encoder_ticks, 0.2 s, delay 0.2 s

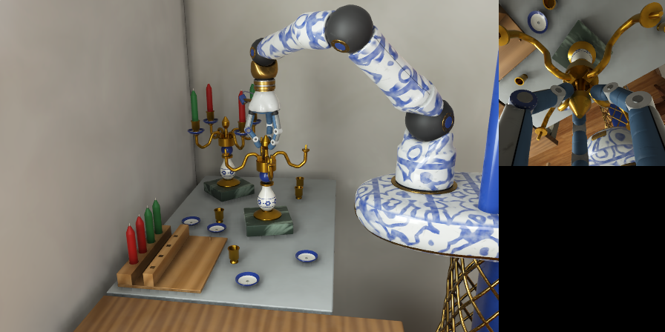R joints -47 48 -84 105 50 76 104, 483 -67 1059, 0 1 -100, -90 -43 -1, 26, tips 0 -20 146, 16 12 145, -22 9 148. Torso joints 587. Base. Camera 258 1178 1395, 21 -93 -30, -98 -21 -3
1515,2596,1092,3247,2622,2912,3226,26,0,-20,146,16,12,145,-22,9,148,587,0,0,2048

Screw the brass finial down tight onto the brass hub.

1547,2487,1204,3246,2511,2832,2706,30,0,-22,146,17,13,145,-22,10,147,587,0,0,2048
